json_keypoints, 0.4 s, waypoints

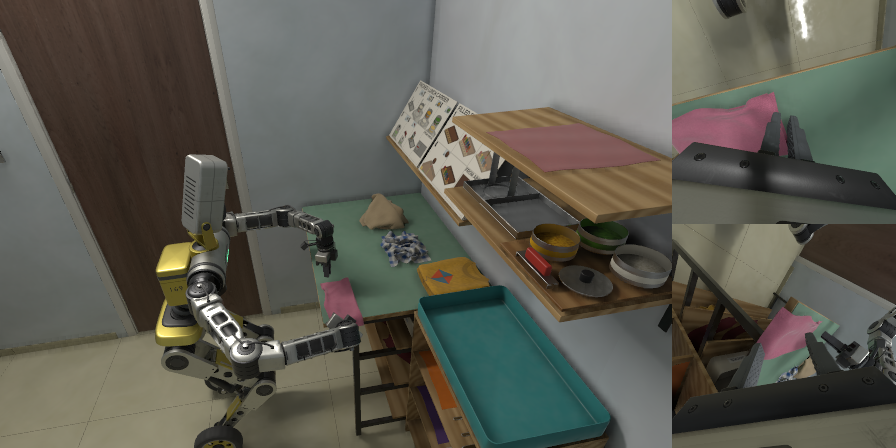R 482 -279 834, -1 79 -61, -71 43 56, 58. L 481 18 825, 0 -3 -100, 46 89 -2, 11. Base. Camera 359 -1208 1826, 12 84 -53, 99 -17 -5
{"right": {"points": [482.6, -373.4, 907.2, 509.5, -295.2, 811.9, 454.0, -262.0, 855.4]}, "left": {"points": [480.3, 20.6, 945.1, 487.8, 31.4, 824.8, 473.5, 3.8, 825.5]}, "base": [0.0, 0.0, 0.000]}

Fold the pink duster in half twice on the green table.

{"right": {"points": [494.8, -387.3, 865.5, 513.7, -293.2, 783.6, 473.4, -264.9, 843.9]}, "left": {"points": [484.9, 17.4, 938.0, 489.5, 30.1, 818.0, 480.4, 3.5, 818.1]}, "base": [0.2, 0.0, 0.000]}
